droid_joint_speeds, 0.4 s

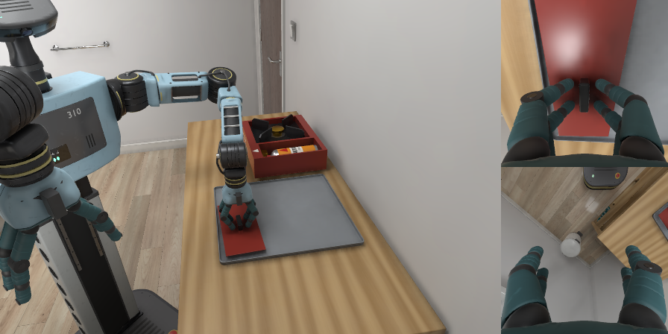R joints 128 33 -114 73 -60 98 126, 529 -209 351, 0 0 -100, 0 100 0, 112, tips 19 -66 131, 19 66 131, -19 66 131, -19 -66 131. L joints 85 62 -105 110 -99 72 98, 431 264 33, 0 0 -100, 67 74 0, 29, tips 19 23 131, 19 -23 131, -19 -23 131, -19 23 131. Torso joints 746. Camera 955 -316 685, -54 67 -52, 80 60 -5

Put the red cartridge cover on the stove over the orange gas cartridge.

[0.00, 0.00, 0.00, 0.00, 0.00, 0.00, 0.00, 0.00, 0.000, 0.000, 0.000, 0.000, 0.000, 0.000, 0.000, 0.000, 0.000, 0.000, 0.000, 0.000, 0.00, 0.00, 0.00, 0.00, 0.00, 0.00, 0.00, 0.84, 0.000, -0.013, -0.001, 0.000, 0.016, 0.000, 0.000, 0.013, 0.000, 0.000, -0.013, 0.000, 0.000]
